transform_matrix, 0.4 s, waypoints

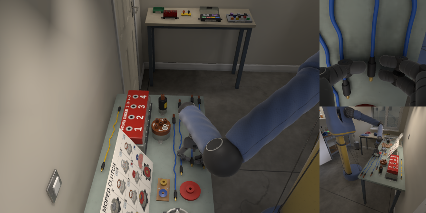R 282 -665 8, 5 3 -100, -50 86 0, 23, tips 0 -24 159, 15 22 160, -15 22 160. Base. Camera 1105 -270 1193, -60 -44 -66, -59 81 -1
matrix: -0.862 -0.504 0.052 0.282 -0.503 0.863 0.034 -0.665 -0.062 0.003 -0.998 0.008; gripper: 0.023; thumb: 0.000 -0.024 0.159; index: 0.015 0.022 0.160; middle: -0.015 0.022 0.160
base: 0.000 0.000 0.000

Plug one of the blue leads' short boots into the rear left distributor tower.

matrix: -0.862 -0.504 0.052 0.282 -0.503 0.863 0.034 -0.668 -0.062 0.003 -0.998 0.004; gripper: 0.024; thumb: 0.000 -0.024 0.158; index: 0.015 0.023 0.160; middle: -0.015 0.023 0.160
base: 0.000 0.000 0.001
